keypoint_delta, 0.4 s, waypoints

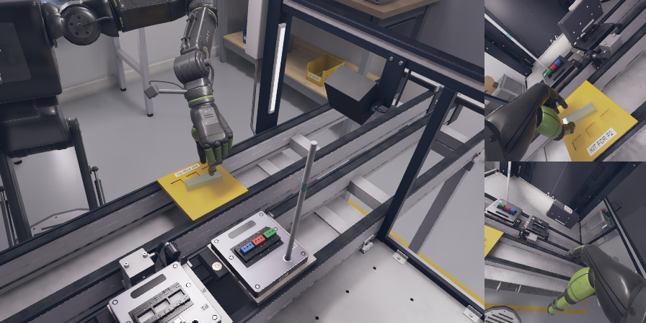R -406 327 605, 0 100 0, 39 0 -92, 96, tips 15 -12 123, 21 106 124, 4 106 125, -13 107 122, -28 104 102. L -46 599 673, 3 100 -5, -47 6 88, 18, tips 15 -23 125, 15 -70 125, 7 -43 74, -10 -40 66, -22 -39 60. Base. Camera 763, 4 66 75, 100 -6 0

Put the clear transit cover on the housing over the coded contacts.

R500500500 L492529494502500498497501505t500500500i500500500m500500499r500500500l501499499 B500500500
